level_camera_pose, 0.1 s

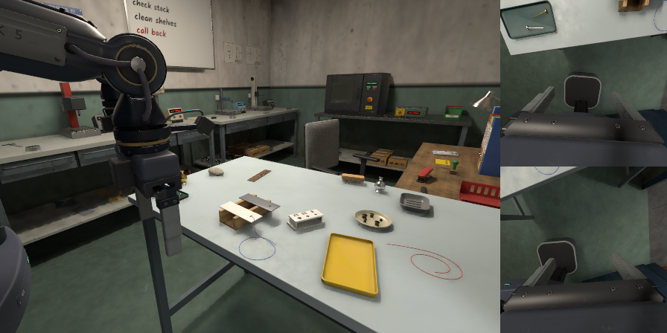R -143 200 324, 0 100 0, 62 0 -79, 110. L -347 182 660, 0 100 0, 62 0 -79, 110. Base. Camera 425, -1 31 95, 100 2 0
R464550331500600500562500421110 L413545415500600500562500421110 B500500500

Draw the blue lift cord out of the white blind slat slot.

R465550331500600500562500421110 L414546415500600500562500421110 B532487506
